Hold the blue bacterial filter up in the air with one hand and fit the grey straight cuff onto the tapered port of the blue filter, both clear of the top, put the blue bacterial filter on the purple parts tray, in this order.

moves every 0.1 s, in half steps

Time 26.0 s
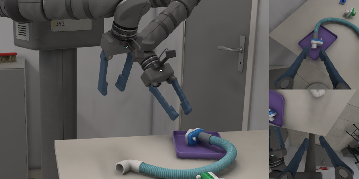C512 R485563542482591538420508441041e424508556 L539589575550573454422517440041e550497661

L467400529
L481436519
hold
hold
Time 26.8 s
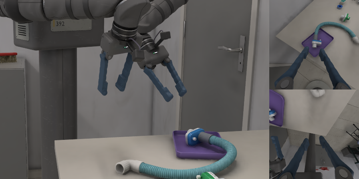C512 R485563542482591538420508441041e424508556 L534575579551573455422517440041e549486663

hold
hold
hold
hold
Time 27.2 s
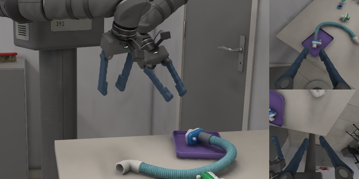C512 R485563542482591538420508441041e424508556 L534575579551573455422517440041e549486663

done
